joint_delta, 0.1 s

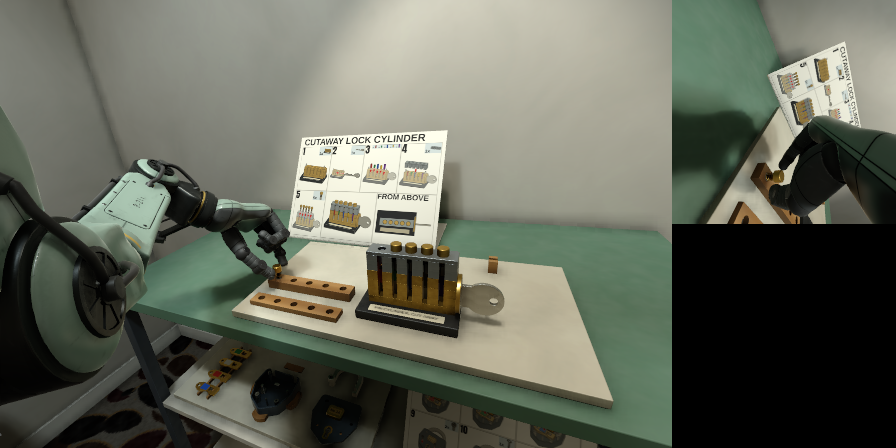R joints -66 2 94 -49 -82 32, 410 324 65, 27 -46 -85, 91 41 7, 14, tips 19 31 148, 21 76 150, 8 52 90, -13 48 79. Torso joints 772. Camera 155 -201 358, 58 73 -36, 75 -65 -10

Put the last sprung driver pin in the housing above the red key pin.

R500500500500501501494t500504500i500494500m500500499r500500500
